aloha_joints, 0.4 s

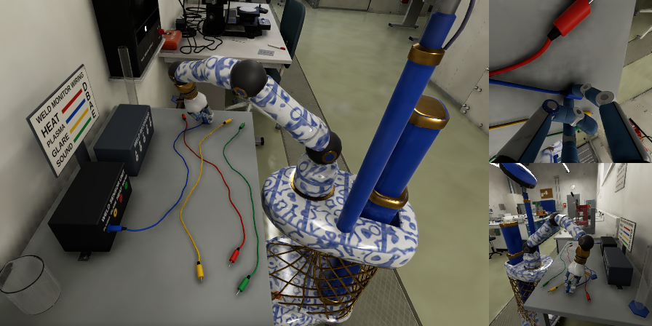R joints -26 45 -51 83 11 71 99, 543 -137 15, -21 -35 -91, -46 -79 41, 19, tips 0 28 102, 12 4 148, -12 3 147. Torso joints 499. Base. Camera 131 776 650, 19 -74 -65, -95 -30 7
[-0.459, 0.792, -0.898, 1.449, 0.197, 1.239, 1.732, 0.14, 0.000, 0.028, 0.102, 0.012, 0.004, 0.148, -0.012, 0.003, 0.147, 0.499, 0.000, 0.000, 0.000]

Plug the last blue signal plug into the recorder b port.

[-0.459, 0.792, -0.897, 1.452, 0.198, 1.236, 1.730, 0.03, 0.000, 0.028, 0.102, -0.001, 0.001, 0.141, 0.000, 0.002, 0.141, 0.499, 0.000, 0.000, 0.000]
